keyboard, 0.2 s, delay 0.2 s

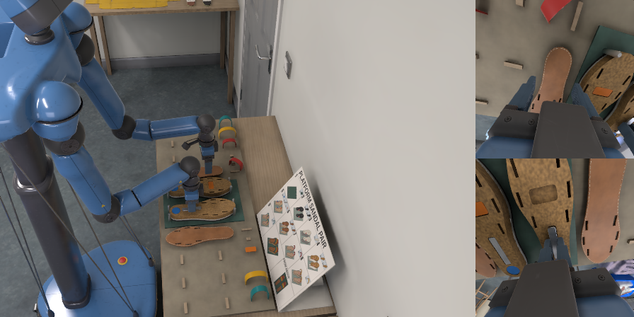R -123 1460 1200, 0 100 0, 15 0 -99, 13. L -75 1458 1432, 0 100 0, 21 0 -98, 74. Base. Camera 1526, 3 70 71, 100 -4 0

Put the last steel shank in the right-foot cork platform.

R> x12
